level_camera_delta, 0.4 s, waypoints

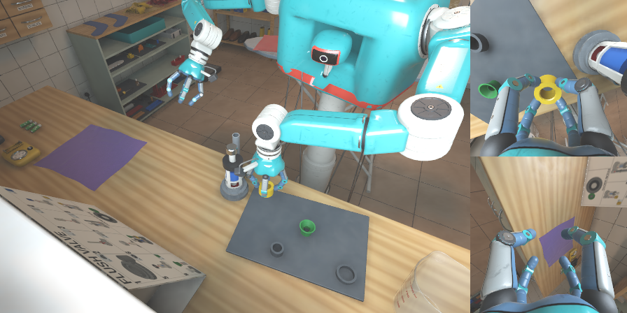R -194 479 785, -46 79 -41, -87 -50 3, 55, tips 0 -35 123, 35 0 123, 0 34 123, -34 0 123. L 66 589 493, -1 100 -1, -98 -1 21, 36, tips 0 23 123, 25 0 123, 0 -26 123, -24 0 123. Camera 677, -2 69 72, 100 3 0

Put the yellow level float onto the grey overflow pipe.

R500500500500500500499t500500499i500500500m500500500r500500500 L489404519501510500485t500489496i486500495m500516494r515500494
